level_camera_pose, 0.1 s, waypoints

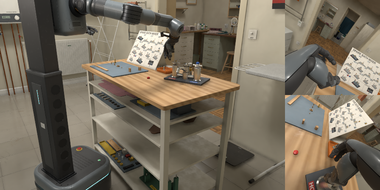R 166 291 1551, 0 100 -2, -18 2 98, 48, tips 16 15 123, 26 79 125, 6 79 124, -13 40 66. L -421 179 2136, 82 38 -42, -46 0 -89, 19, tips 17 -22 124, 26 -71 125, 6 -44 75, -13 -40 67. Base. Camera 1288, 0 34 94, 100 1 0
R541573638500600498482502598048t500500500i500500500m500500500r500500500 L395545784582538458454500411019t500500500i500500500m500500500r500500500 B500500500

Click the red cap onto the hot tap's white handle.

R526581639499600499483501598047t500499500 L395545784582537457454499411020t500501500i500499500m500500499
